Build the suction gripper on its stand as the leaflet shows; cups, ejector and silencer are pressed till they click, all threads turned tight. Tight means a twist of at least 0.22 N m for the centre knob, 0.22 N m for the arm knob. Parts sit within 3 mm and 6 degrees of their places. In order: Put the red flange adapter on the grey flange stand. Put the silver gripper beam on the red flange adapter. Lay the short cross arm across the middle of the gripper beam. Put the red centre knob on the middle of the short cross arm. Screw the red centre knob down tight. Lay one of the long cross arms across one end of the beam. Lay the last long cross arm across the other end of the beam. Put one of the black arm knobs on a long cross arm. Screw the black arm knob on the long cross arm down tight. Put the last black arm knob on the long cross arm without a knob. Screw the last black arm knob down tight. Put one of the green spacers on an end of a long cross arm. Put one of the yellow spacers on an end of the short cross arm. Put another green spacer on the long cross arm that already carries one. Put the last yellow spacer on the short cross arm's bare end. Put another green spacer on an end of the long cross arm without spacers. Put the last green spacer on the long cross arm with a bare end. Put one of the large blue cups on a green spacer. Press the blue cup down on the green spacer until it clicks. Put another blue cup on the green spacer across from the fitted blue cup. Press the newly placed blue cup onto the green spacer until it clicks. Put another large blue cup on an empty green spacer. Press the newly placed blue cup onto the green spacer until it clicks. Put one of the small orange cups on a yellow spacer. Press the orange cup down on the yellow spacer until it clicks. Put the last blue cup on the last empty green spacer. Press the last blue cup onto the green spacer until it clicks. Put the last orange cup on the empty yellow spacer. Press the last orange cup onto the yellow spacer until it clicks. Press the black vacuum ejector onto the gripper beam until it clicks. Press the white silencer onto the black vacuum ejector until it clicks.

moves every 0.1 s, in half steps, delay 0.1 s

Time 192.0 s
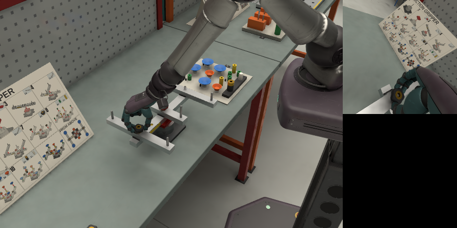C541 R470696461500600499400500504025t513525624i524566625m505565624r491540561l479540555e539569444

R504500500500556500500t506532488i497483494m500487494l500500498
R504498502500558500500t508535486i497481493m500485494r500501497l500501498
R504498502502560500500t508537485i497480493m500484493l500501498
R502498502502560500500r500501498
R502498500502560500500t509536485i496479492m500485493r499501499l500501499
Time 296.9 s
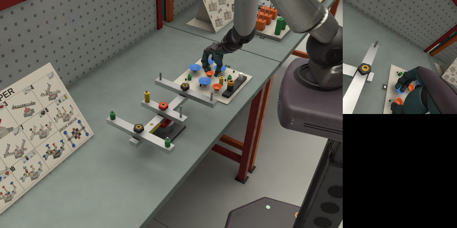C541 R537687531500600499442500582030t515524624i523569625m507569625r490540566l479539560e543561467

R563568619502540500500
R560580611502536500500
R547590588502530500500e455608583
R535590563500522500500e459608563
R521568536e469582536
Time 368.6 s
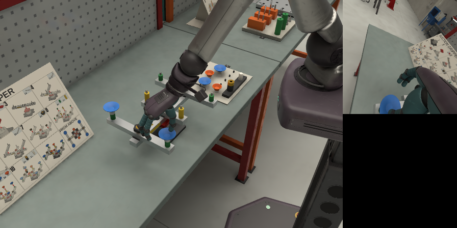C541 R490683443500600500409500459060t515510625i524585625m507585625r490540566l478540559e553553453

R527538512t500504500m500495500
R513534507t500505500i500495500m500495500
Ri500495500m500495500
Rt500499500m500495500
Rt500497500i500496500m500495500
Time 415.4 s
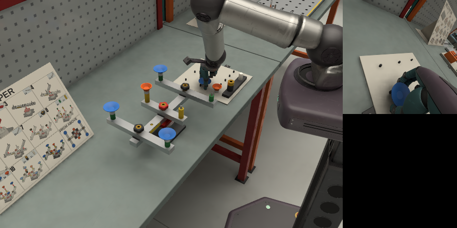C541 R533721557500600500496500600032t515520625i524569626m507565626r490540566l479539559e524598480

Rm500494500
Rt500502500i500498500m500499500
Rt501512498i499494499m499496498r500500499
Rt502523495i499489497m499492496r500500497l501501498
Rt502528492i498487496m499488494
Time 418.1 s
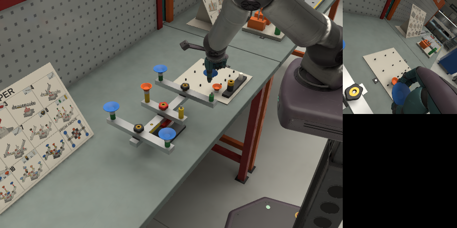C541 R534686518499600502523498597023t514525623i523566625m506560624r490543556l478542551e543569432

R505504410500518500500e544510425
R505528442
R502532472500506500500
Rt501514497i499491498m500493497
hold
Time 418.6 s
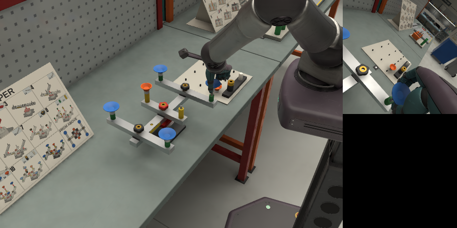C541 R534686502499600503534498594023t514525623i523566625m506560624r490543556l478542551e551571418

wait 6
R504498502
hold
hold
R504502502504500500500
R504504502506500500500
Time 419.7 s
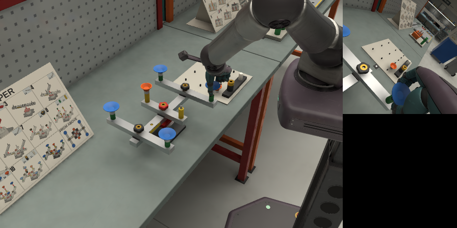C541 R534687502499600503535498594023t514524623i524566625m506560624r490543556l478542551e551571418

R502508502
R502510502
R502512502
R504512502
R504510500
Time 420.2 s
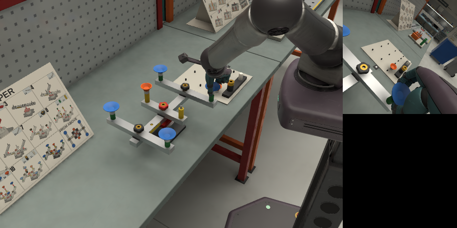C541 R534689502499600505535495594023t514524623i524566625m506560624r490543556l478542551e550574416

hold
Rm500494498
R502500502
hold
hold
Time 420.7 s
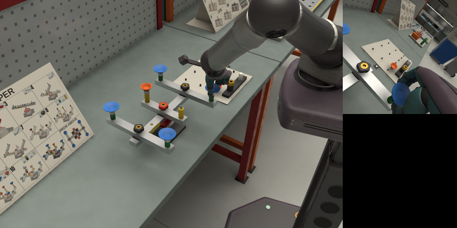C541 R534690502499600505535495594023t514524623i524566625m506560624r490543556l478542551e549575416

R502504502
R504508502t501511498i499493498m500495498
Rt500504500i500498500m500498500
Rt500499500i500501500m500501500
Rt500497500i500503500m500503500
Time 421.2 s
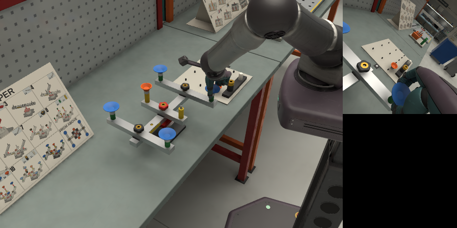C541 R534691502499600505535495594025t514523624i524567625m506560625r490543556l478542551e548576416

Rt500496500i500505500m500505500
R502500500t501483500i500518500m500525500r500500503l501498502
Rt501482500i500517500r500499504l500499503
Rt501490500i500512500m500517500r500498507l501498506
Rt500499500r500499504l500499503
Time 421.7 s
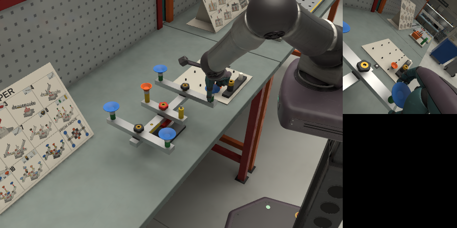C541 R534691502499600505535495594063t515506624i524584625m506583625r490542559l478541553e548576416

Rr500500504l501498503
Rr500500502l501499503
hold
Rr500500502
Rr500500502
Rl500500501
Rr500499501
hold
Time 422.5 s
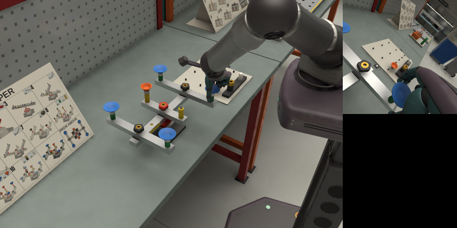C541 R534691502499600505535495594063t515507624i524586625m506586625r490541566l479539559e548576416

R504496502
R504480502494500500500
R504460502488500497500
R504450504
R507450513
R517464537
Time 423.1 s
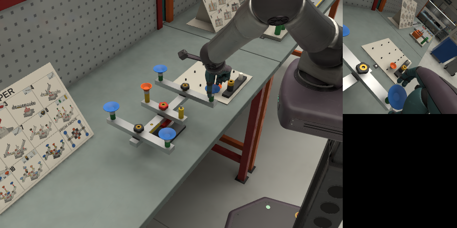C541 R534685502500600501535499594063t515507624i524586625m506586625r490540566l479539560e550570419

R525482560
R525502560
R517516541
R509520519
R506520506
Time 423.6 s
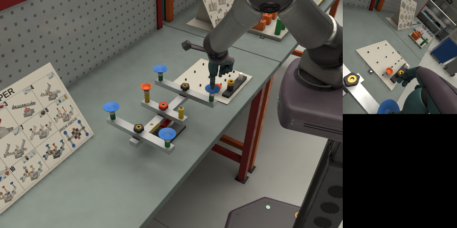C541 R537684511500600500535500594063t515507624i524586625m506586625r490540566l479539560e549567426

R506522504
R506524506
R502522506
R500522502t501502501
R502500502500500500500
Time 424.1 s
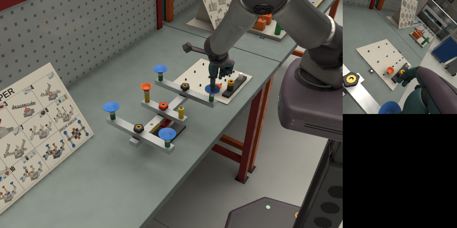C541 R538687511499600499535501594065t514506624i524586625m506586625r490540566l479539560e545569428

Rt501504501
Rt502504501
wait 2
R502500502t502504500
R502492500502500498500t503505500
R500482496504502498500
R495476484t501502500
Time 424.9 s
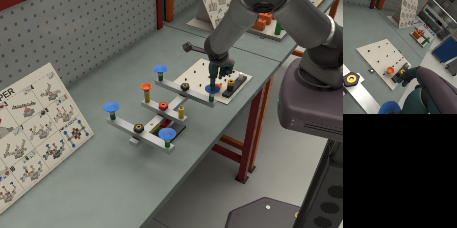C541 R538686512499600499535501594062t515509625i524586625m506586625r490540566l479539560e546568429

R491474467t499498500
R486486453
R484502447t499504500i500494500m500495500
R487524459t499504500
R494538475i500494500m500495500
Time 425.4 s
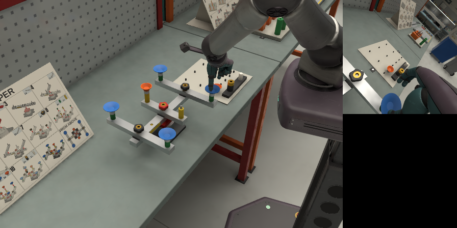C541 R535683505500600501536499593060t515510625i524585625m506585625r490540566l479539560e551568421

R499534490t500504500i500495500m500495500
Rt500499500i500495500m500495500
Ri500495500m500495500
Rt500497500i500495500m500495500
Ri500496500m500495500
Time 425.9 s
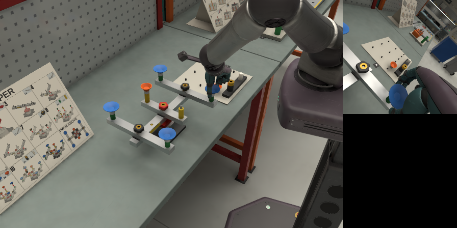C541 R534688502500600501536499593048t515512625i524576625m506576625r490540566l479539560e549572419

Ri500495500m500495500
Ri500501500m500495500
Ri500501500m500495500
Rt500502500i500499500m501500500
Rt501507499i499496499m500499499r500500499l500501499
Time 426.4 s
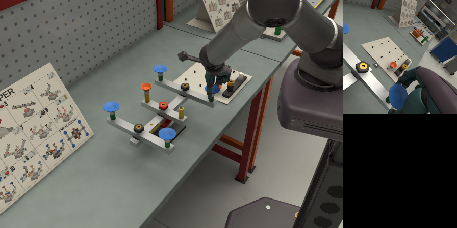C541 R534688502500600501536499593046t515511625i524574625m506569626r490540566l479539560e549572419

R502496500t501512499i499494499m500496498r500500497l500500498
R502494500t501515498i499492499m500493498l501500497
R502492500r500500497l501500497
Rt501513498i499490498m500492498r500500497
Rl500500497
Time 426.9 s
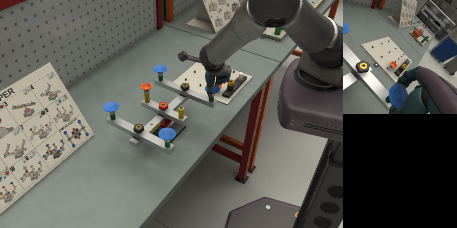C541 R534688502500600501536499593039t515517624i524572625m507569625r491540563l479539556e549571419

Rr500500497
Rl500500498
Rr499500497l500501498
Rt501510499i499493499m500494498r500500498
Rt500503500i500498500m500498500r500500501l501500500
Rt500499500i500501500m500501500l500499501
Rt500497500i500503500m500503500
Rt500495500i500504500m500504500
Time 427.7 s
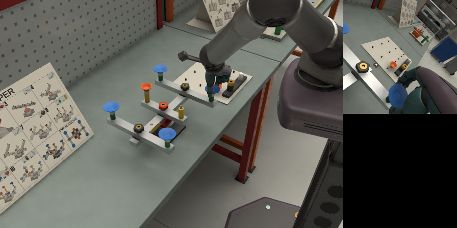C541 R534688502500600501536500593041t515515624i524573626m507570626r491540560l479539553e549571419

R502496502t500488500i500513500m500517499r500500502l500500502
Rt500492500i499514499m500518498
Rt500497500i500509499r500500502l500501504
Ri500501500m500502500r500500502l500500503
Rt500502500m500497501r500500502l500501503
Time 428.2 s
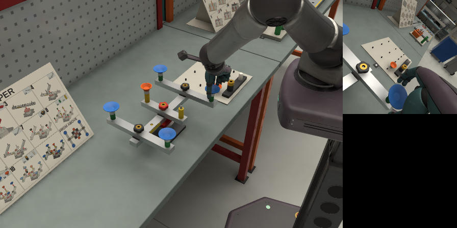C541 R534687502500600501536499593068t515506624i524588625m507589625r491540562l478539556e550571419

Rr500500502l500500502
Rr500500502
hold
Rr499500502
Rl501500500
hold
Rr500501500
R502494502
R504470504500498500500
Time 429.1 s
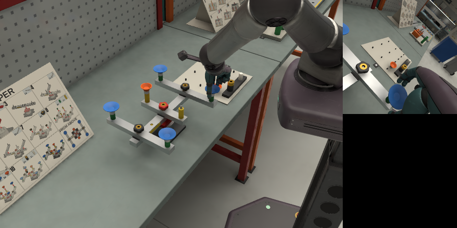C541 R534687502500600501536499593063t515508624i524586626m506586626r490540566l479539559e550571419

R505444510500496500500
R513436541500486500500
R522446578500474500500t500505500i500496500m500495500
R531472615500462498500
R536494635500456498500i500496500m500495500
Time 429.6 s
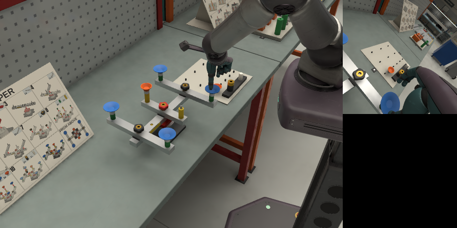C541 R535679507500600501530499595062t515508624i524585626m506585626r490540566l479539559e554564423

R539520641500454500500t500503500i500499500
R537542637502454500500t501507499i500497499m500496499r500500498l500500499
R536568627502458500500t500502500i500498500m500498500r500499500l500499500
R531592613502462500500t500499500i500499500m500501500r500500501
R527614590500470502500m500502500r500500501l500500501e416598650
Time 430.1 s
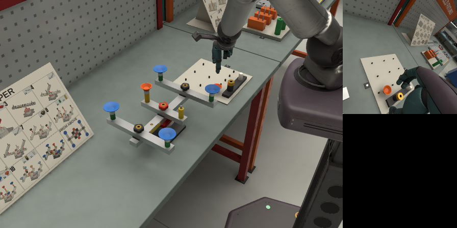C541 R542683533501600501500499600048t515516624i524580625m506579625r490540565l479539559e544562451

R521630568500476502500
R517632543498484502500
R512620525
R507584511500496502500
R506548504
